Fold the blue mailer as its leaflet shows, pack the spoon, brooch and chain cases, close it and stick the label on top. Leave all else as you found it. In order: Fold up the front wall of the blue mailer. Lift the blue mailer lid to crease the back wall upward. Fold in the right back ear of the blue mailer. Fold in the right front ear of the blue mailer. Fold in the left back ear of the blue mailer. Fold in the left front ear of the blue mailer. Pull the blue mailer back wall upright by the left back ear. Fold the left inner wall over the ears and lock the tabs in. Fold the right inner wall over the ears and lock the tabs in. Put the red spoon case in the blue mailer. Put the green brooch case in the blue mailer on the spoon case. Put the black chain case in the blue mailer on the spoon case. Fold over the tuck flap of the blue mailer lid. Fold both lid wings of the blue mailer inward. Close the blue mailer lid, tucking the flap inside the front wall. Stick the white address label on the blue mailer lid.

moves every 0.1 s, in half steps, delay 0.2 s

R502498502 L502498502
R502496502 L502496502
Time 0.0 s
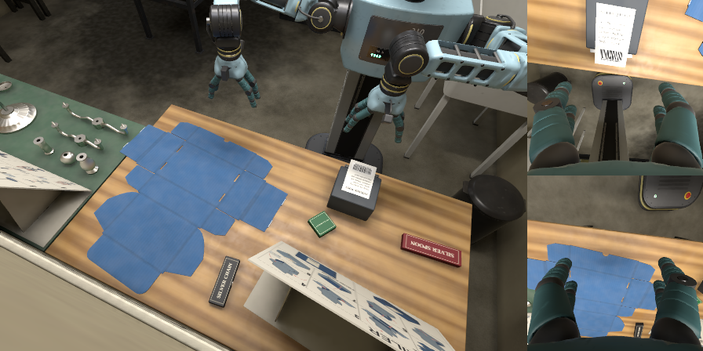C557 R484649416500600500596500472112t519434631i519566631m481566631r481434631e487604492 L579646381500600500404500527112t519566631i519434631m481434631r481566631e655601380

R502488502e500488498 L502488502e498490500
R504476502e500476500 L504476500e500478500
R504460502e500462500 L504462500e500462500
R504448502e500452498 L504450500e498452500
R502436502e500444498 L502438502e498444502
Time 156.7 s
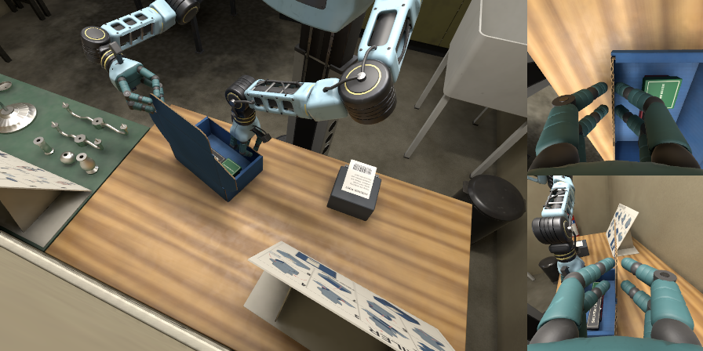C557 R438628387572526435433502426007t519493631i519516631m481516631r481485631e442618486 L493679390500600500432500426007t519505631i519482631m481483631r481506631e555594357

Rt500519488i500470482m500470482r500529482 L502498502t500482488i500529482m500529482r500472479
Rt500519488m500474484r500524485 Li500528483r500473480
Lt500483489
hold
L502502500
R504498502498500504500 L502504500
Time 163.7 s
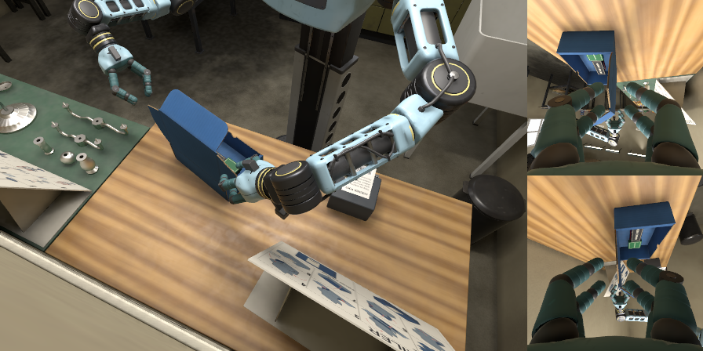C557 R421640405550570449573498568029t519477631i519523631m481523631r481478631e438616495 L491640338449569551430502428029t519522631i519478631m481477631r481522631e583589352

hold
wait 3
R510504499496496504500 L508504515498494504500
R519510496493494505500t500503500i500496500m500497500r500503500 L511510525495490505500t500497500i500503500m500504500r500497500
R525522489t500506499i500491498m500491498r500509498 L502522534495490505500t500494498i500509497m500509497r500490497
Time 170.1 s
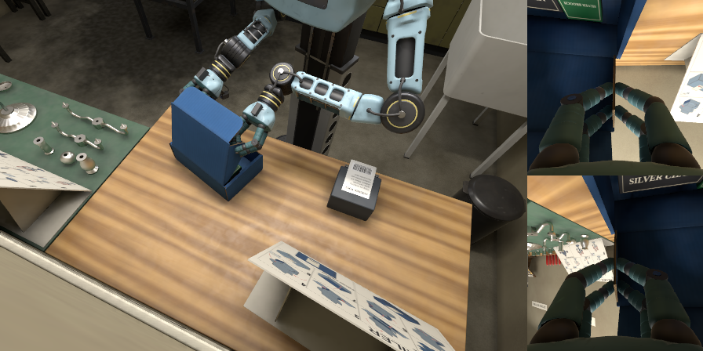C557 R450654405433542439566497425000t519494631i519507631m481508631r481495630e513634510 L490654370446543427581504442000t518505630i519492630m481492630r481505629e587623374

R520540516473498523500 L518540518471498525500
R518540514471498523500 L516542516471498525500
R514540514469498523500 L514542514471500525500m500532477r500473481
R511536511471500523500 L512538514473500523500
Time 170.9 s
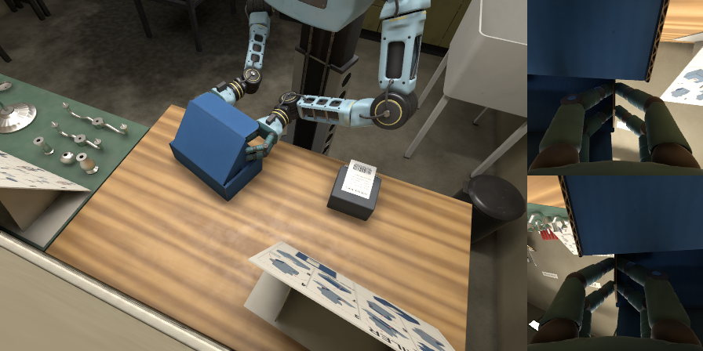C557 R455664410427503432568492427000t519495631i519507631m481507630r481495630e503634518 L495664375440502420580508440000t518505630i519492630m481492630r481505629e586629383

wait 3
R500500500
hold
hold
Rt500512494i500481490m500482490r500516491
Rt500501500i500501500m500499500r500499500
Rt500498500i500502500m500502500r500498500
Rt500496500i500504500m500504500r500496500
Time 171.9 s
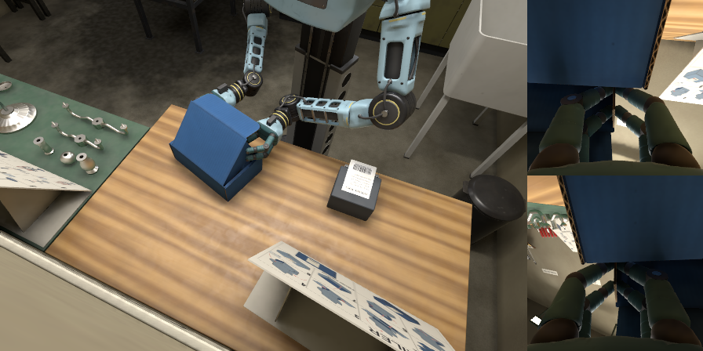C557 R455665410427500432568492427000t519494631i519507631m481507630r481494630e502635518 L495665375440500420580508440000t518505630i519492630m481492630r481505629e586630384

R500500500t500489499i500510500m500510500r500490500
R500500500t500482499i500515500m500517500r500482500
Rt500483499i500512500m500512500r500486500
Rt500491500r500492500 L502502500
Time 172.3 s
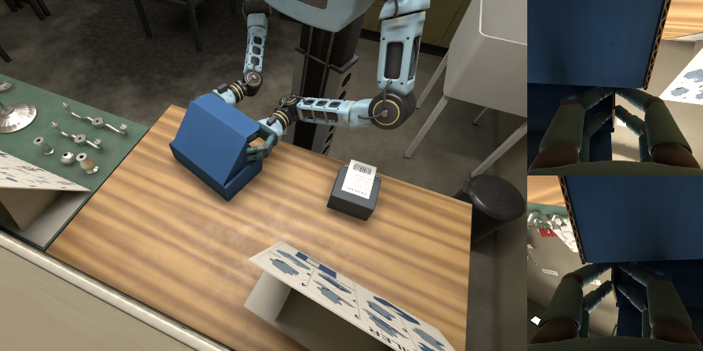C557 R455665410427500432568492427008t519487631i519512631m481512631r481489630e502635518 L495665375440500420580508440000t518505630i519492630m481492630r481505629e586630384

Rt500500501
hold
Rt500503500
hold
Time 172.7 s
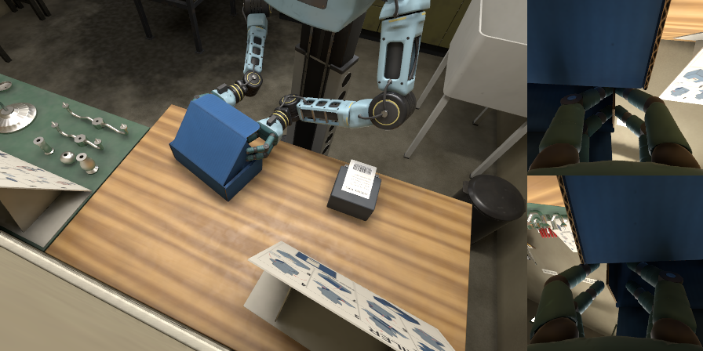C557 R455665410427501432568492427034t519473631i519523631m481524631r481476631e501635518 L495665375440500420580508440000t518505630i519492630m481492630r481505629e586630384

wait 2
Lm500532477r500473482
hold
Re482502502
R502498500498500500500e443506503
Re405508501
Re380504494
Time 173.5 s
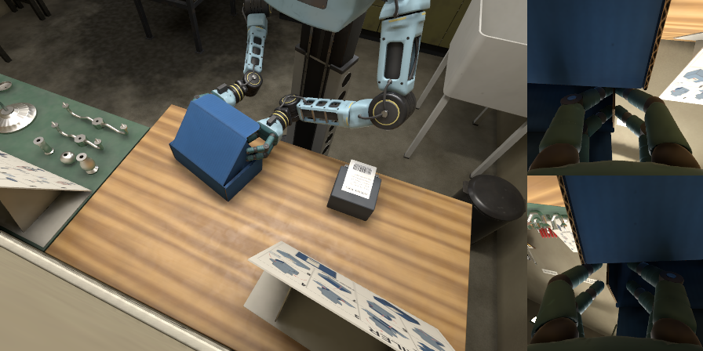C557 R455665410427501432568492427032t519476631i519524631m481524631r481476631e501635518 L495665375440500420580508440000t518505630i519492630m481492630r481505629e586630384

Re371498483
Re373492471
Re378486459
Re385480450
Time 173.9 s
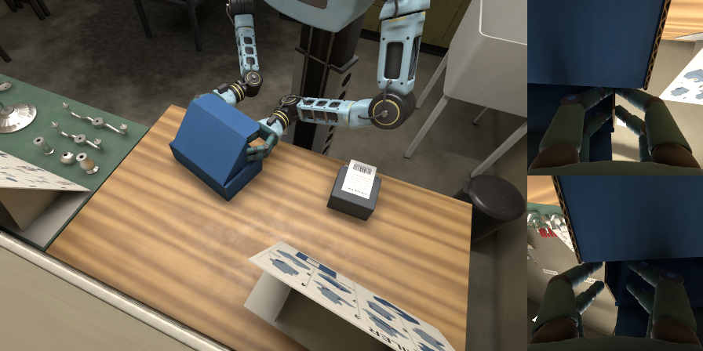C557 R456665410427500432568491427032t519476631i519524631m481524631r481476631e484636517 L495665375440500420580508440000t518505630i519492630m481492630r481505630e586630384

Re394474441
R500500500e403470432
R500500500e412466423
Re421462416
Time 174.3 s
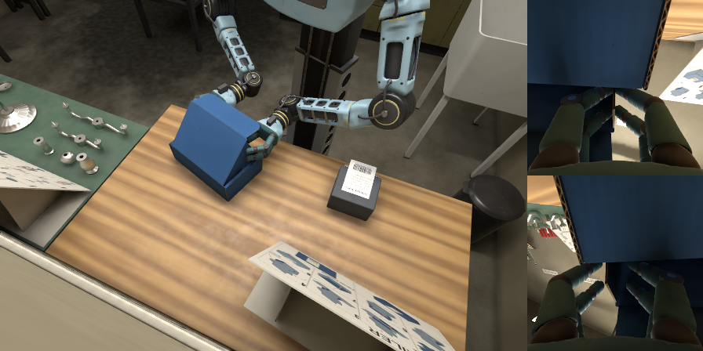C557 R455665410427500432568491427032t519476631i519524631m481524631r481476631e465633510 L495665375440500420580508440000t518505630i519492630m481492630r481505630e586630384

R507498507502498500500t500505500i500495500m500496500r500504500e433460422
R534494538508492503500e452468462
R566488568516486502500t500505500i500495500m500496500r500504500e471480505
R595476580525486491500t500503500i500497500m500496500r500504500e488492533
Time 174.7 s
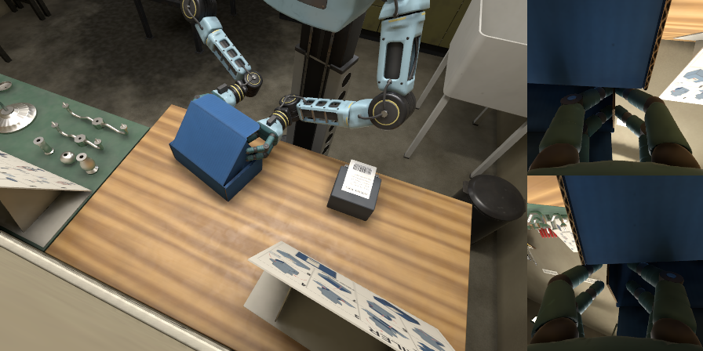C557 R455665411427500431568492427030t519477631i519523631m481524631r481477631e451627497 L495665375440500420580508440000t518505630i519492630m481492630r481505630e586630384

R609458565535490476500t500503499i500495498m500496499r500504499e498498532 Le495498495
R599426528547496461500t500510496i500484494m500485495r500515495e500498514
R576400489554498452500t500503499i500495499m500496499r500504499e498498486
R540384448556496448500t500507498i500490497m500490497r500510497
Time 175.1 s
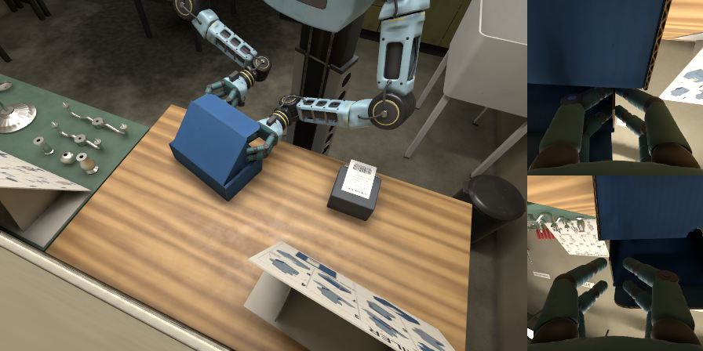C557 R468663422432512428573498431019t519482631i519518631m481519630r481482630e447625500 L495665375440500420580508440000t518505630i519492630m481492630r481505630e586630384

R509386421556496448500t500495502i500508503m500506503r500494503
R478404399556494450500t500495502
R455428388556494450500e490472398
R437460384556494450500e488464398
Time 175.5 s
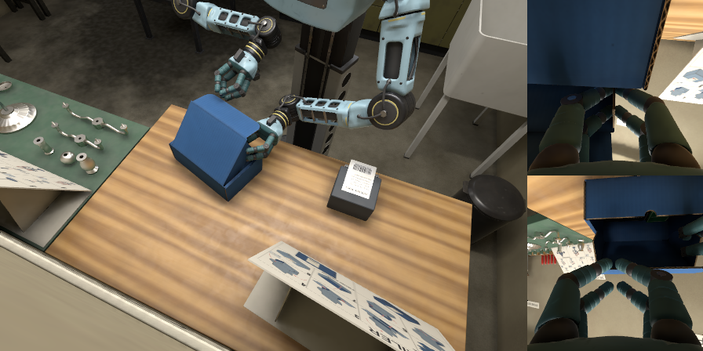C557 R476647416441552438572499431004t519488629i519509628m481510628r481490628e447624495 L495665375440500420580508440000t518505630i519492630m481492630r481505630e585629383

R427488385556496448500
R424522390555498448500 Lt501479488r499474483
R425550398555498448500
R430574407552498450500
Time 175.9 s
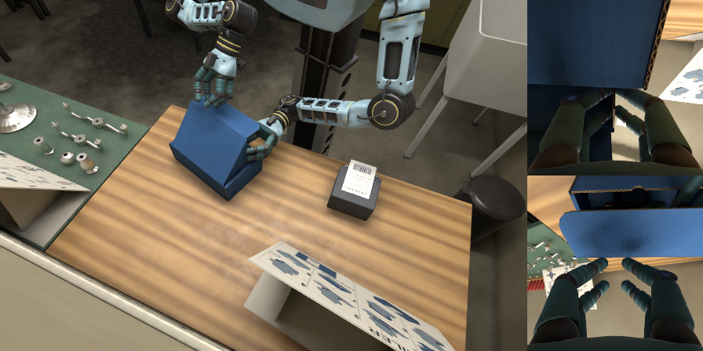C557 R467640398461583459574502433017t519483631i519517631m481517631r481483631e445619478 L495665375440500420580508440000t518505630i519492630m481492630r481505630e585630383

R439588420550498454500 Lt500485492i500524485m500524485r500481489
R458588445539500462500 Lt500495498i500508497m500508497r500494498
R479582469527500475500 Lt500501500i500499500m500499500r500501500
R497568494514500488500 Lt500503500i500497500m500497500r500503500
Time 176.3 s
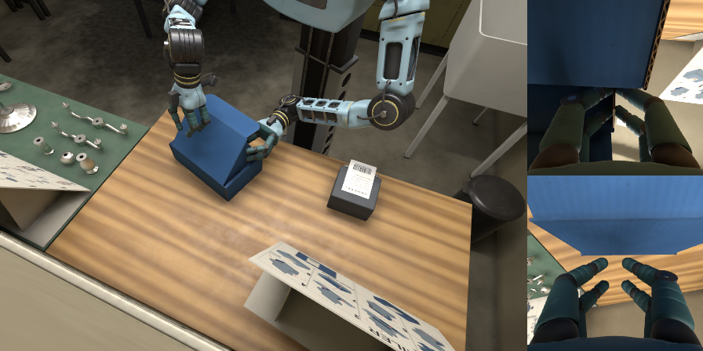C557 R455650382488599488575501434018t519483631i519517631m481517631r481483631e448613462 L495665375440500420580508440000t519505630i519492630m481492630r481505630e585630383

R503552506 Lt500506500i500495500m500495500r500505500
R505532511502500500500 Lt500515499i500486500m500486500r500515500
L505498511498502500500t500501500i500503501m500502501r500498501
Rt500499501 L528498540491508493500t500501500i500504501m500503501r500497501
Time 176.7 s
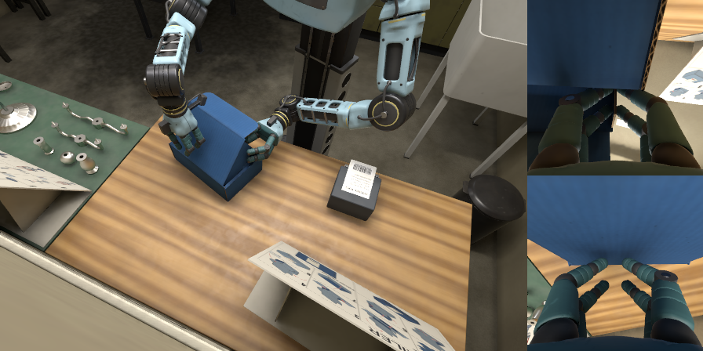C557 R453661379500600500575500434017t519483631i519517631m481517631r481483631e452611455 L495665375440501420580508440004t519510631i519489630m481488630r481508630e585630383

L548498568482516484500t500501500i500505500m500505500r500496500
Rt500498501 L547502580469522470500i500506500m500506500
L531504578458526461500i500506500m500506500
L514506568449528454500e507494493
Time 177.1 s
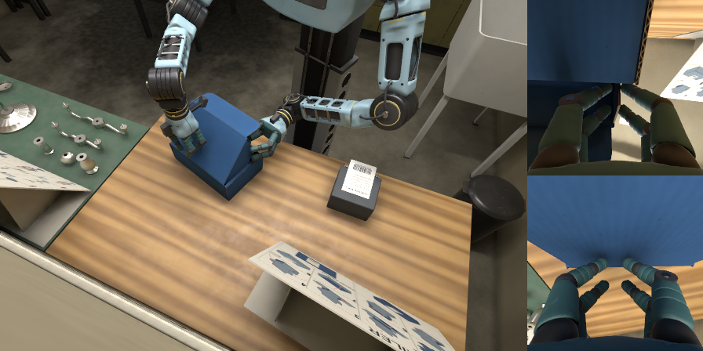C557 R453663379500600500575500434017t519483631i519517631m481517631r481483631e453611456 L498665379437500422578503437011t519516631i519489631m481487631r481511632e588629383

L503502563445530451500i500504499m500506499r500501500e501490488
L497496558446530449500t500491497i500514493m500514493r500486494e502488482
L495488556446530449500t500496500i500502500m500503500r500496500e506486481
R500502504 L492480551446530449500t500497501r500497501e507482475
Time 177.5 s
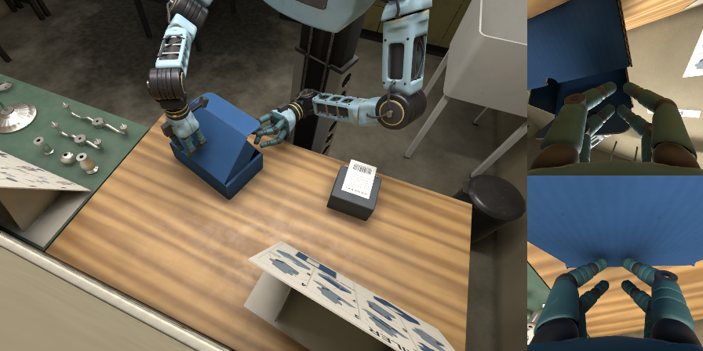C557 R453663379500600500575500434018t518483631i519517631m481517631r481483631e453611456 L502666392426498433564468430008t519518631i519494631m481493631r481511631e590628383

L490472549445530451500t500498501i500496502r500497501
L486466547445530451500t500496501r500496500
Rt500498500 L485460544445530451500t500495500
L483456542446530449500t500495500r500496499
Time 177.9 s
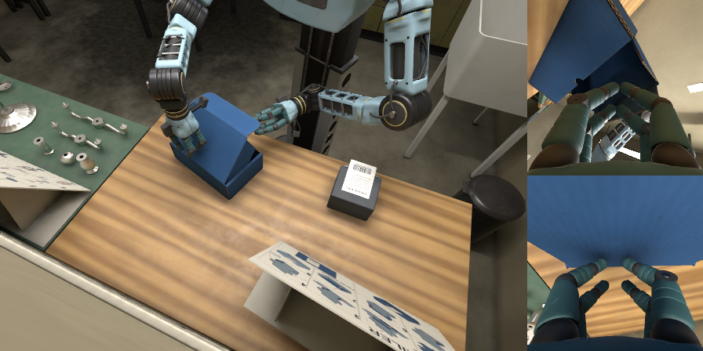C557 R453663379500600500575500434018t518483631i519517631m481517631r481483631e453611456 L501663400415502447538432437000t519513631i519497631m481494632r481508632e592626379

L481454540445530451500t500494500
Rt500498501 L481456540445530451500t500494497i500509496m500511495r500489495e491480473
L481462538451528456500t500493496i500512495m500513494r500487494
L487474527465520470500t500497498i500507497m500507497r500492497
